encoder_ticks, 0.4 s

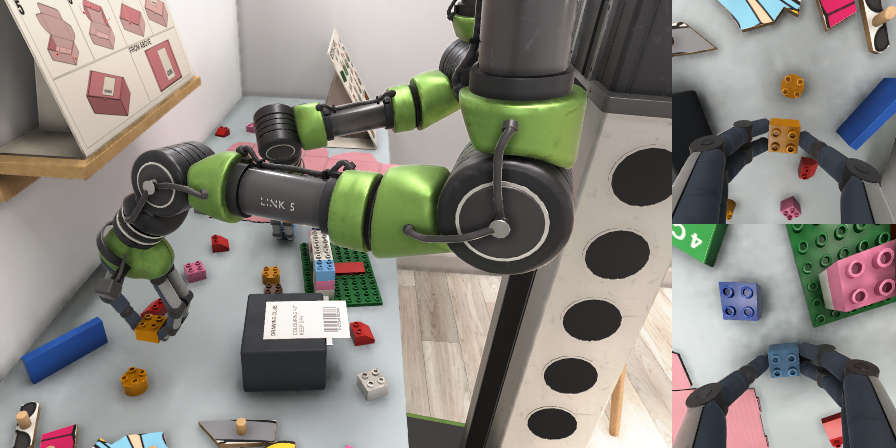R joints -18 -14 93 -39 -90 -73, 350 -205 771, 0 0 -100, -8 100 0, 32, tips 0 -25 145, 12 24 147, -12 24 147. L joints -11 -14 102 -10 -49 -164, 433 168 822, 0 0 -100, 100 2 0, 28, tips 0 22 145, 12 -23 146, -12 -22 146. Torso joints 729. Base. Camera 103 622 1281, 15 -85 -50, -98 -20 3
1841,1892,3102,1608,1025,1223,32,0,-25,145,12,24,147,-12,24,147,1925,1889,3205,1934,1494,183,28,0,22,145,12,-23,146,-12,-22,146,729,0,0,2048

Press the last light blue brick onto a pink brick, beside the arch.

1841,1892,3102,1608,1024,1223,13,0,-15,143,12,16,145,-12,16,145,1925,1889,3204,1934,1494,183,13,0,16,143,12,-17,145,-12,-17,145,729,0,0,2048
